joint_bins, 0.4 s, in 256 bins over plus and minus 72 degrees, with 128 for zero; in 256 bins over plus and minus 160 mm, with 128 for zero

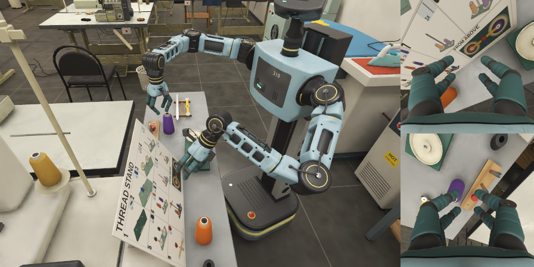R joints 99 42 -94 86 97 -92 35, 530 -205 171, -1 1 -100, 99 16 -1, 24, tips 19 -20 131, 19 20 131, -19 21 131, -19 -20 131. L joints 54 40 -52 111 48 -90 83, 542 141 131, 47 -9 -88, -79 -49 -37, 46, tips 19 31 131, 19 -31 131, -19 -31 131, -19 31 131. Torso joints 618. Base. Camera 725 631 754, -32 -68 -66, -91 42 1

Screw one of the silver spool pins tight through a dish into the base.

122 115 127 96 126 132 93 60 128 128 128 128 128 128 128 128 128 128 128 128 128 128 128 128 128 128 128 105 128 128 128 128 128 128 128 128 128 128 128 128 128 128 128 128
